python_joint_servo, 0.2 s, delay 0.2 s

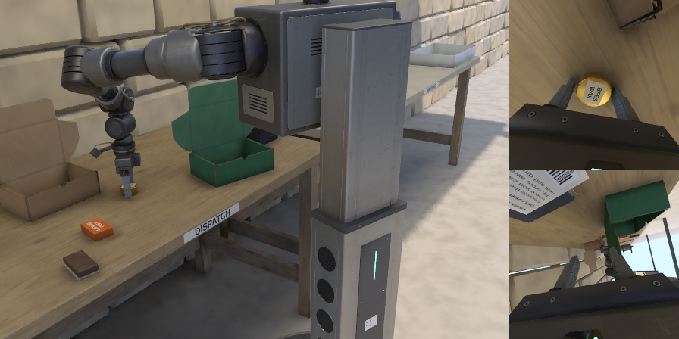R joints 76 39 -92 58 -50 53 29, 621 -232 169, -3 87 -50, -100 -3 0, 56. L joints 82 35 -117 82 -58 -2 19, 543 325 15, 0 0 -100, 88 -48 0, 66. Torso joints 795. Base. Camera -861 831 645, 76 -53 -37, -58 -81 -3
right.servo_j([1.335, 0.673, -1.613, 1.004, -0.878, 0.930, 0.504])
right.gripper.move(0.056)
left.servo_j([1.438, 0.612, -2.034, 1.424, -1.020, -0.031, 0.333])
left.gripper.move(0.066)
torso.move(0.795)
base.move(0.000, 0.000, 0.000)

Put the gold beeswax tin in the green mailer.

right.servo_j([1.334, 0.674, -1.613, 1.005, -0.878, 0.929, 0.505])
left.servo_j([1.452, 0.621, -2.030, 1.443, -1.033, -0.030, 0.340])
left.gripper.move(0.052)
